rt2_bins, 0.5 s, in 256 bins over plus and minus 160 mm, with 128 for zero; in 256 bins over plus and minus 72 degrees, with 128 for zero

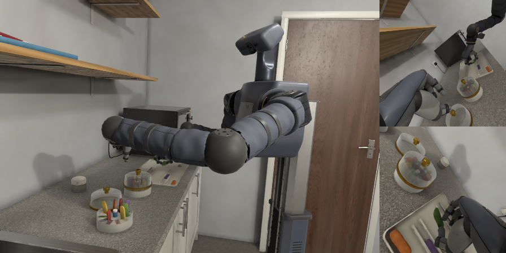R 397 -334 93, 4 -16 -99, 100 3 4, 7, tips 17 31 107, 18 61 108, 6 44 67, -10 41 60, -22 41 55. L 555 34 238, 0 -49 -87, 0 87 -49, 9, tips 15 -30 125, 15 -63 126, 7 -44 74, -10 -40 66, -22 -39 60. Base. Camera 491 898 463, -17 -98 -13, -98 17 5

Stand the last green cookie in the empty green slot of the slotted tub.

0 172 227 145 162 130 127 255 128 128 128 129 127 128 128 129 127 128 129 127 128 128 127 107 87 121 128 128 128 230 128 128 128 128 128 128 128 128 128 128 128 128 128 128 128 128 128 128
